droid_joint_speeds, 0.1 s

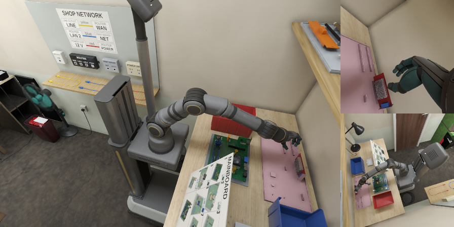R joints 7 34 14 83 52 15 -85, 674 91 155, 41 -2 -91, 75 58 33, 27, tips 12 20 105, 20 59 105, 5 60 105. Torso joints 537. Base. Camera 317 -535 839, -25 68 -69, 95 32 -3

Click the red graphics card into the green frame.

[-0.78, 0.67, -1.18, -1.04, -0.38, 0.26, 1.63, 0.66, 0.000, 0.000, 0.000, 0.000, 0.000, 0.000, 0.000, 0.000, 0.000, 0.000, 0.000, 0.000, 0.00]
